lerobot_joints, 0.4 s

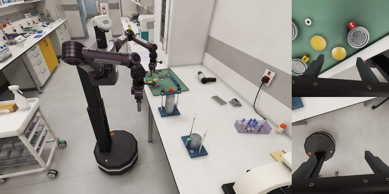R joints 15 134 -9 131 -66 37 130, 323 -378 314, 0 0 -100, 0 -100 0, 110. L joints 116 65 -131 103 -71 6 100, 449 367 133, 0 0 -100, -42 -91 0, 73. Torso joints 859. Base. Camera 358 -1113 901, 1 81 -59, 100 -2 -1
{"right_j1.pos": 15.1, "right_j2.pos": 133.7, "right_j3.pos": -8.5, "right_j4.pos": 131.0, "right_j5.pos": -66.2, "right_j6.pos": 37.2, "right_j7.pos": 129.7, "right_grip.pos": 100, "left_j1.pos": 115.6, "left_j2.pos": 64.6, "left_j3.pos": -131.0, "left_j4.pos": 102.8, "left_j5.pos": -70.6, "left_j6.pos": 6.3, "left_j7.pos": 100.4, "left_grip.pos": 67, "t1.pos": 859.5, "forward.pos": 0.0, "left.pos": 0.0, "turn_left.pos": 0.0}

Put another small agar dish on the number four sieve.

{"right_j1.pos": 15.1, "right_j2.pos": 133.8, "right_j3.pos": -8.4, "right_j4.pos": 130.9, "right_j5.pos": -66.2, "right_j6.pos": 37.4, "right_j7.pos": 129.6, "right_grip.pos": 100, "left_j1.pos": 104.7, "left_j2.pos": 70.3, "left_j3.pos": -125.8, "left_j4.pos": 103.1, "left_j5.pos": -67.4, "left_j6.pos": -0.3, "left_j7.pos": 111.0, "left_grip.pos": 67, "t1.pos": 858.2, "forward.pos": 0.2, "left.pos": -0.2, "turn_left.pos": 0.0}
